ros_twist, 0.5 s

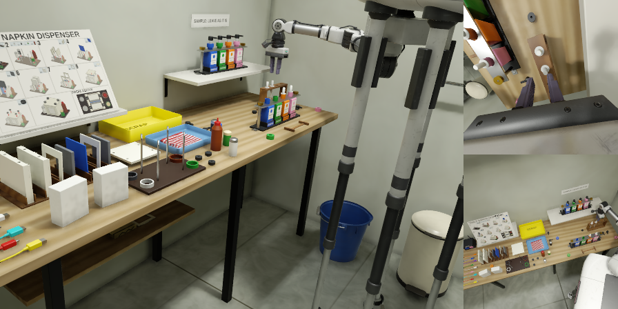R 843 142 202, -1 0 -100, 88 48 -1, 26. Base. Camera -1062 1085 581, 86 -34 -38, -33 -94 8

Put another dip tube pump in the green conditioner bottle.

twist: {linear: {x: 0.014, y: -0.003, z: -0.027}, angular: {x: 0.00, y: 0.00, z: 0.00}}
gripper: {position: 0.026}
cmd_vel: {linear: {x: 0.000, y: 0.000}, angular: {z: 0.000}}
